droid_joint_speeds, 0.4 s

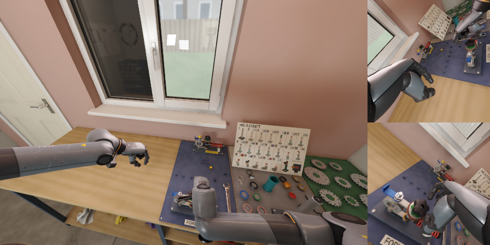R joints 42 41 -85 125 7 -88 98, 420 -10 123, 0 0 -100, 100 -2 0, 24, tips 17 19 108, 26 74 109, 6 44 75, -13 40 67. L joints 41 105 -61 135 85 -27 3, 468 265 233, 1 -1 -100, -73 68 -1, 3, tips 17 -32 123, 25 -60 125, 6 -44 75, -13 -40 66. Torso joints 762. Base. Camera 136 11 728, 81 12 -58, 15 -99 0

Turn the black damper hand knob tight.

[0.02, -0.32, -0.03, -0.15, -0.01, -0.17, 0.03, 0.75, 0.000, 0.000, 0.000, -0.001, 0.004, 0.000, 0.000, 0.000, 0.000, 0.000, 0.000, 0.000, 0.00, -0.02, 0.00, -0.01, -0.01, -0.02, 0.01, 0.96, 0.000, 0.000, 0.000, 0.000, 0.000, 0.000, 0.000, 0.000, 0.000, 0.000, 0.000, 0.000, 0.000, -0.001, 0.000, -0.001]
